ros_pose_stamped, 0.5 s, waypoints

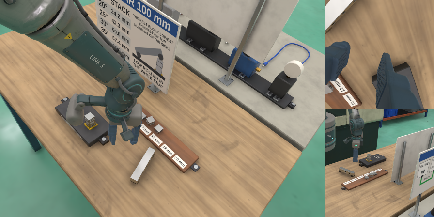R 550 -147 96, -5 8 -100, -58 81 9, 44. Camera 246 -391 742, 59 22 -78, 49 -86 12
pose: {position: {x: 0.5497, y: -0.1471, z: 0.0958}, orientation: {x: 0.303, y: -0.952, z: -0.046, w: 0.010}}
gripper: {position: 0.0439}

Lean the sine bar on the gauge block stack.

pose: {position: {x: 0.5369, y: -0.2349, z: 0.0780}, orientation: {x: 0.037, y: -0.999, z: -0.001, w: -0.001}}
